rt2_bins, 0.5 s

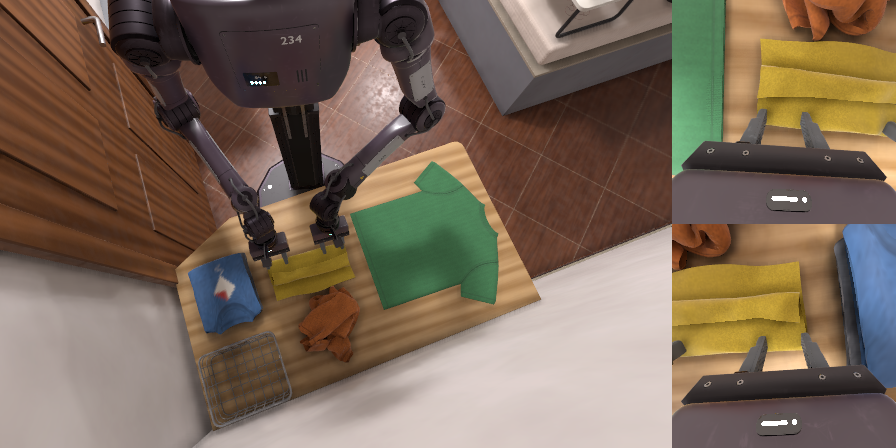R 400 -103 22, 37 7 -93, 18 -98 0, 49. L 370 81 21, 38 7 -92, 18 -98 0, 49. Base. Camera 600 53 1159, -26 4 -96, 11 99 1

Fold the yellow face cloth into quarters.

0 128 130 128 127 129 128 149 128 127 128 128 128 128 149 128 128 128
